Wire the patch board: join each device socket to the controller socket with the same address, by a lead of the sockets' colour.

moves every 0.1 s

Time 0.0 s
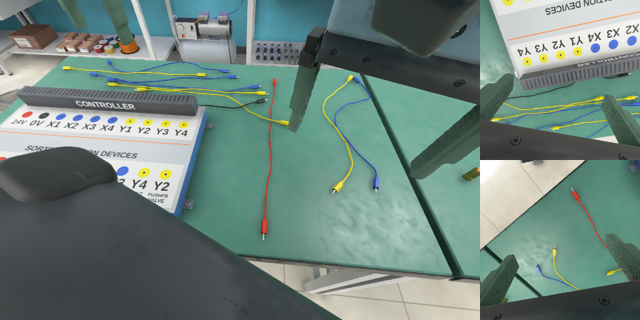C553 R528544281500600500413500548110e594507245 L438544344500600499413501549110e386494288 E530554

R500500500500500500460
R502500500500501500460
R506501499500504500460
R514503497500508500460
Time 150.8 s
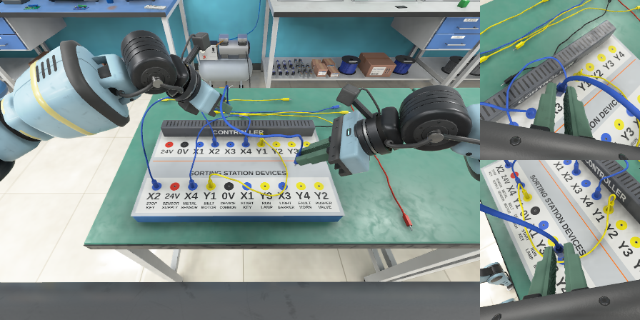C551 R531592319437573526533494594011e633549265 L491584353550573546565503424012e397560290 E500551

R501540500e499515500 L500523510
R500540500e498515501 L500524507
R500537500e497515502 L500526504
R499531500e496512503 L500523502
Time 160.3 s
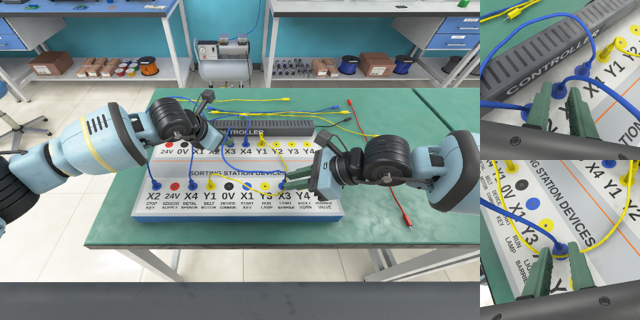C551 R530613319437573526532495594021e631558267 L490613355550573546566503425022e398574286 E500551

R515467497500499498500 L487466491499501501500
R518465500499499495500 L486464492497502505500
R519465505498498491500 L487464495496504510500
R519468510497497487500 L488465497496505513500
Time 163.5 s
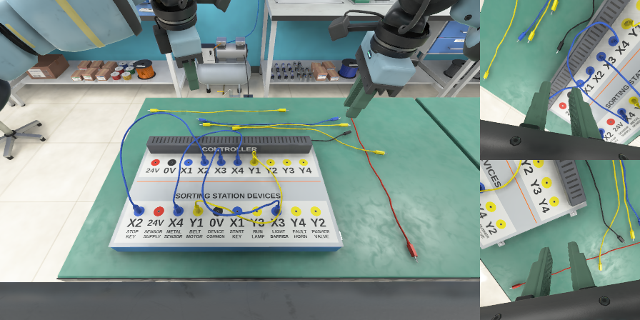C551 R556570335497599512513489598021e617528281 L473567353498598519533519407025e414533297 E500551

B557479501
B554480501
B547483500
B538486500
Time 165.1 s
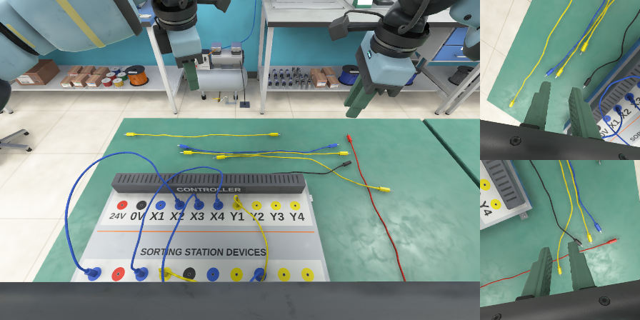C551 R556570335498599512513489598021e617528281 L472567353497598518532518407021e415533297 E500551

R511510511498498491500 L494511501497504509500
R515513515498498488500 L492515501496505512500e511497502
R518516517498498485500 L491519502496506514500e514492502
R520516519497498484500 L490519502495507516500e516490501
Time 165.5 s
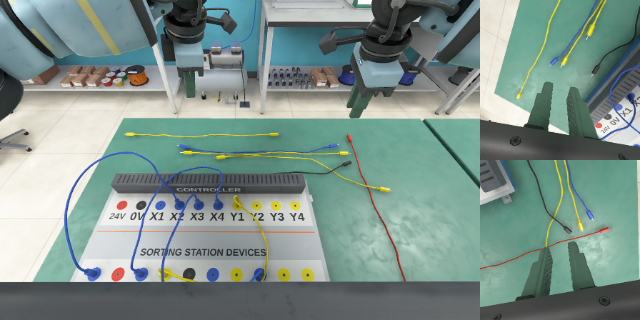C551 R562576341515598509508490599021e612528285 L469574353482597514522518404020e419532298 E500551

R520516519497497484500 L489519502495507516500e518492502
R520517519497497483500 L489520502495507516500e518499503
R519517519498497483500 L490521503496506516500e518501502
R519521518498497484500 L490524503495507516500e521503503
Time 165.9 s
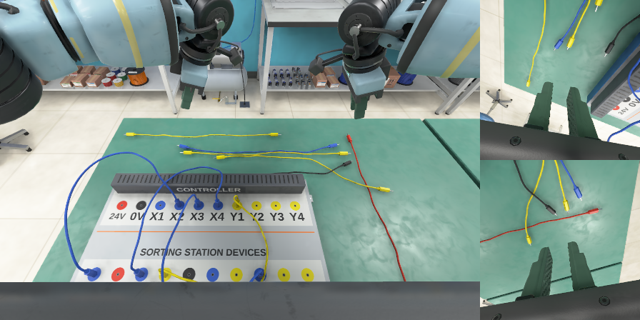C551 R570583349539592506502493600021e603529291 L465583354460591510508514401020e427531299 E500551

R517526516498497484500 L491528503495507516500e522507503
R515532514498498484500 L493534502496506516500e522516504
R511536512498498485500 L495539501496506515500
R507539508498498487500 L496541501496506512500
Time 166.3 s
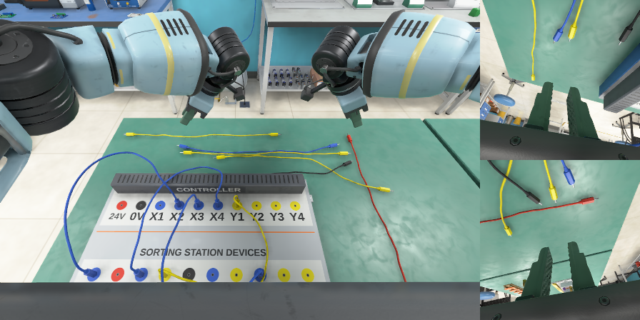C551 R577596355559581504498496600021e594536296 L461597355440580508496507400020e437537300 E500551

R503540504499498490500 L498541501497504510500
R501542501499498492500 L500542500498503508500
R500540500499498493500 L501540500498503507500
R500537500499499494500 L501537501498503507500
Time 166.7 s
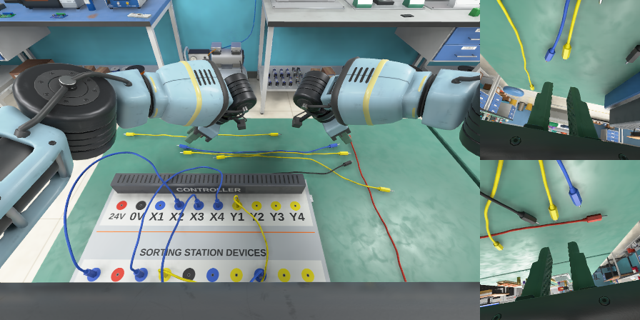C551 R578612357568573504495499600021e587546299 L461612355432573509491503400020e445549301 E500551

R500529500499499495500 L501529501499503505500
R500517500500499497500 L500517500500502503500
R499508500 L499508500
R499503499500500500500
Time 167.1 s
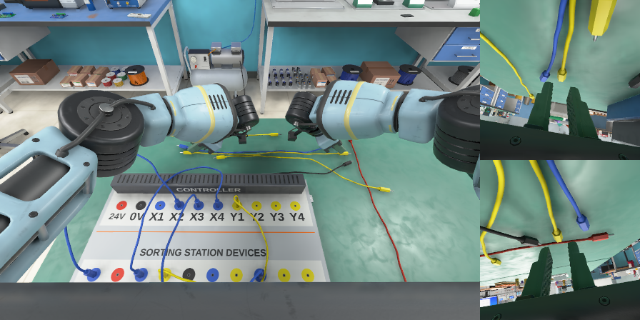C551 R578622357573568505494500600021e583552300 L461624355427568510487500401020e450556300 E500551

R500500500 L501500500
hold
R500500500
hold
L500499500
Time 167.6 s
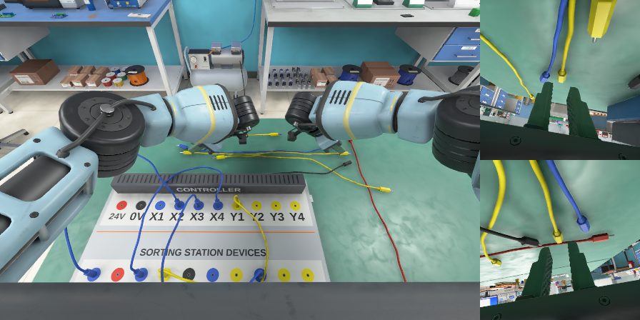C551 R578623357573569505494500600021e583552300 L461624355428568510487501401020e450556300 E500551

hold
hold
hold
R503502500 L497502500499501500500
R506505500 L494505501
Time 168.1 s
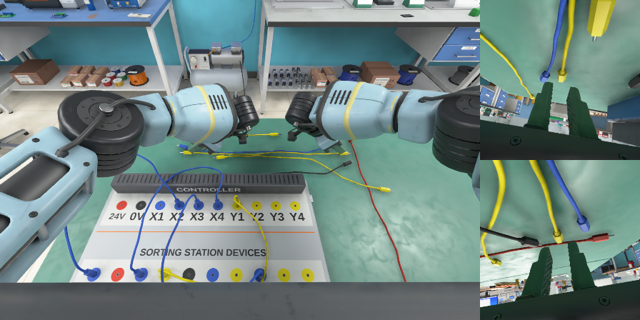C551 R578623357573569505494500600021e583552300 L461624355428568510487500401020e450556300 E500551

R507508500 L492508501500501500500
R507509500500499499500 L493510501500501500500
R505508500 L494510501
R503508500 L496509501
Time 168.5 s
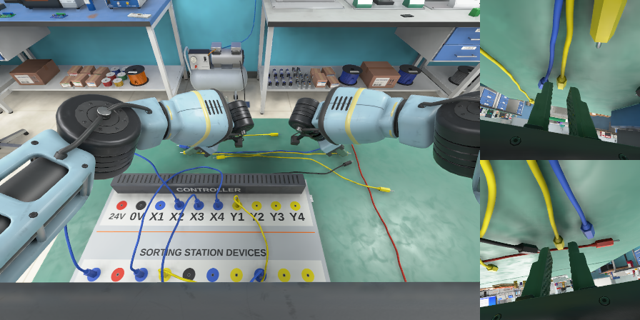C551 R581626357573568505493500600021e584554300 L458628355428568511485500401020e448558300 E500551

R502507501 L498507500
R501507500 L499506500
hold
hold
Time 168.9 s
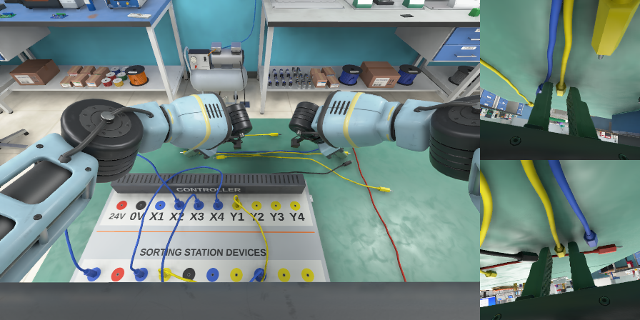C551 R582629357573568505493500600021e583556300 L457630356428568511485500401019e448559300 E500551

R500500501500500500479 L500503500500500500481
hold
hold
L499502499
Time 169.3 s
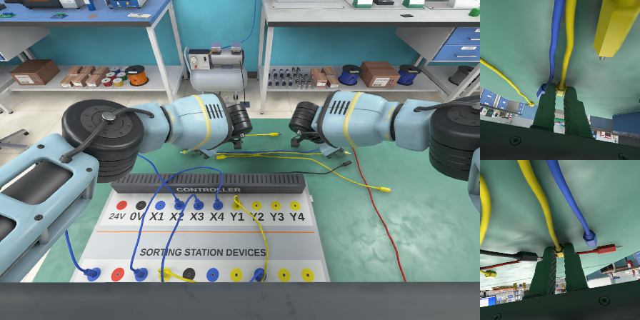C551 R582629357573568505493500600012e583556300 L457630356427568511485501401012e448559299 E500551

hold
hold
L499502499499500500500
R500499500 L500501499
R497495500500500501500 L503497499499500499500
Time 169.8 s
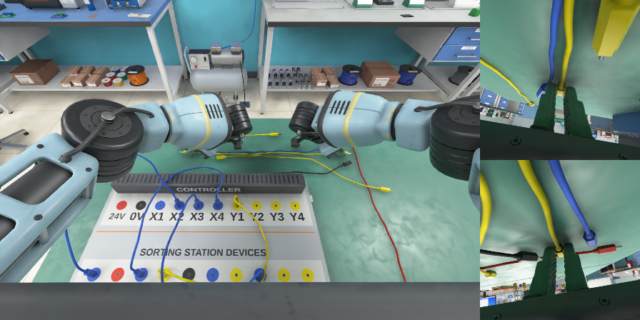C551 R581629357573568505493500600011e583556300 L457629356427568511485500401012e448559299 E500551

R494487500500501502500 L506489499499499498500
R490475500501501505500 L510476499501498495500
R489466499501502510500 L514465498503497490500
R488459497502503514500 L516457497505495486500
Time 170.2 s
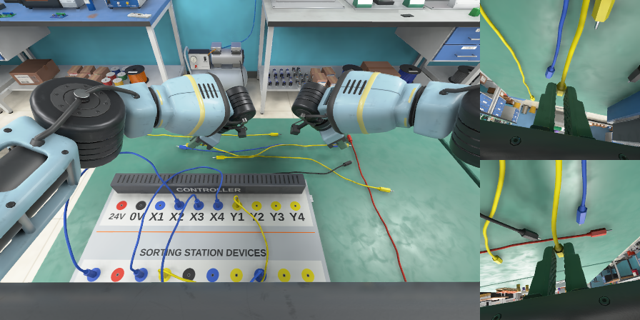C551 R578619357567574505494498600011e587549299 L461620355433573511487503401012e445552300 E500551

R488456496502503516500 L516455496505493484500
R489455497503503517500 L516454496505493484500
R490458497503504517500 L516457496505494484500
R491464495502504517500e522480486 L517463494506494483500
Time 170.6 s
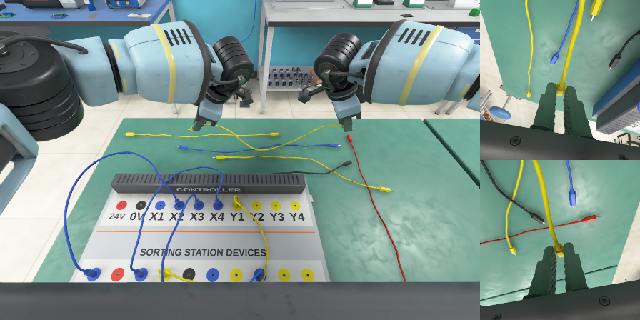C551 R572598355544589506501493600011e598538295 L469598354454588513501515401012e435538301 E500551

R493472492502503517500 L518471492506493483500
R494477491503503518500 L520477491505493483500
R496482490503503518500 L521482490505494483500
R497483489502503517500 L522484489505494483500
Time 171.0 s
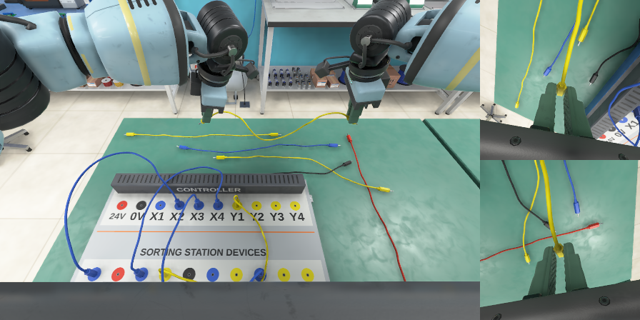C551 R570588351519598508508490599011e608534288 L478589349476596517515521403012e426533299 E500551

R496484488502503517500 L522485489505494484500
R496486488503503517500 L522486489506494484500
R498487488503504517500 L522487488506494483500
R498488488503504518500 L523488488505494483500
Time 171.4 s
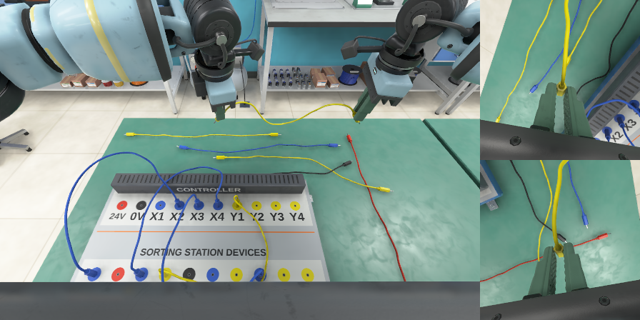C551 R569583346498599511514489598011e619535280 L487583345496597524528524407012e420532298 E500551

R497488487503503518500 L523489488505493483500
R498489487502503517500 L523489488505493483500
R498488487502503517500 L523489487506494483500
R498488487503503518500 L522489488506494483500
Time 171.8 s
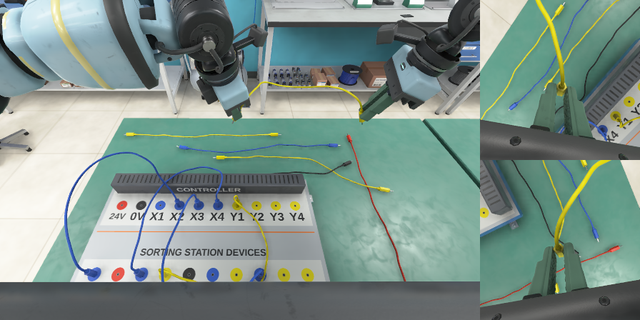C551 R568577340470594516523491597011e629538270 L498578339520592534545522413012e414533297 E500551

R498488487503503518500 L522489488506494483500
R499487487503503518500 L522488488505494483500
R499488488503503517500 L522488488505494483500
R499488488503503516500 L521489488505494484500e496502499
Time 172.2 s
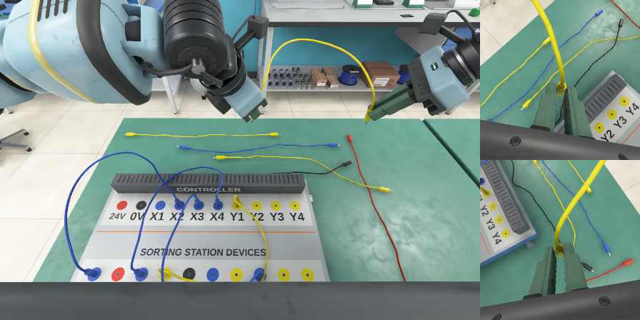C551 R568571334447582522529493595011e636542259 L508573334538581544558516420012e411535296 E500551

R499489489502502515500 L519490490505495486500e498503500
R499491492501502511500 L514491493504496489500
R499495495501501507500 L509495495502497493500
R499497498501500504500 L504497498501499497500
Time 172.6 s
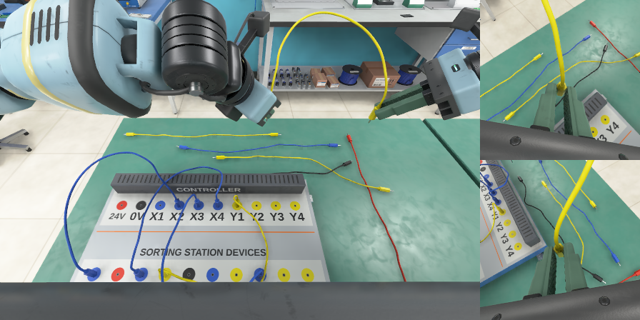C551 R567568331436573525532496595011e640544252 L513569331546573550564511424012e411537296 E500551

hold
hold
hold
hold
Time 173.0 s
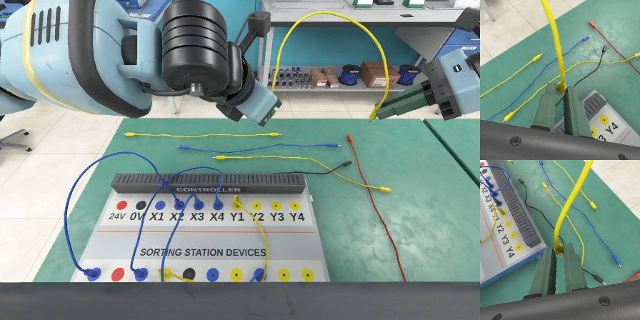C551 R567568331436572525532496595011e640544251 L513569331547573550564511424012e411537296 E500551

hold
L499501501
hold
hold
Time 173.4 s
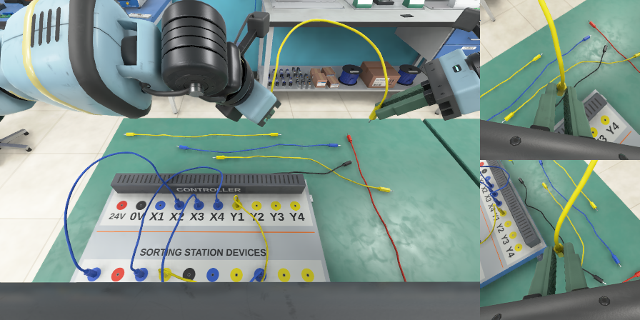C551 R567568331436572525532496595011e640544251 L513569331547573550564511424012e411537296 E500551

hold
B496501500
B486502500
B473505500
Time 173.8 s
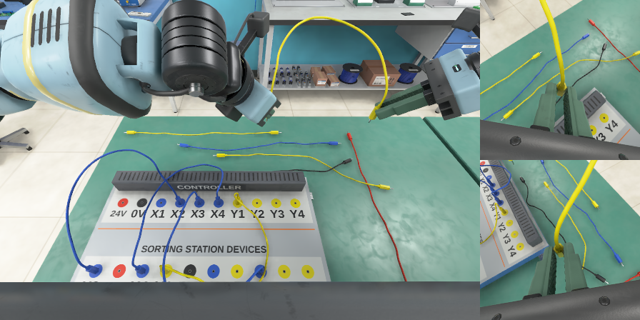C551 R567568331436573524532497595011e640544251 L513570331547573549564511424012e411537296 E500551

B460507500
B449509500
B443510500
B442510499
